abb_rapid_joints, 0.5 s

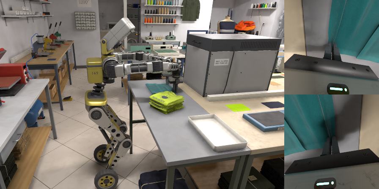R joints 96 16 -108 59 104 -79 -47, 567 -110 876, 0 0 -100, 100 -3 0, 5. L joints 90 11 -95 53 93 -86 -51, 575 85 876, 1 0 -100, -100 4 -1, 4. Torso joints 353. Base. Camera -68 -1519 1457, 23 90 -38, 97 -24 2
T_ROB_R: MoveAbsJ [96.3,15.5,-108.0,59.1,103.9,-79.1,-46.7], vmax, fine, tool0;
T_ROB_R: g_MoveTo 4.6;
T_ROB_L: MoveAbsJ [89.7,11.2,-94.9,52.6,92.7,-85.6,-50.8], vmax, fine, tool0;
T_ROB_L: g_MoveTo 4.5;
Set_torso [353.4];
Set_base [0.0,0.0,0.0];

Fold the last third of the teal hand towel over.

T_ROB_R: MoveAbsJ [98.2,16.3,-106.9,60.7,104.1,-81.2,-45.9], vmax, fine, tool0;
T_ROB_R: g_MoveTo 0.0;
T_ROB_L: MoveAbsJ [91.3,11.8,-93.9,54.0,93.1,-87.8,-50.0], vmax, fine, tool0;
T_ROB_L: g_MoveTo 0.0;
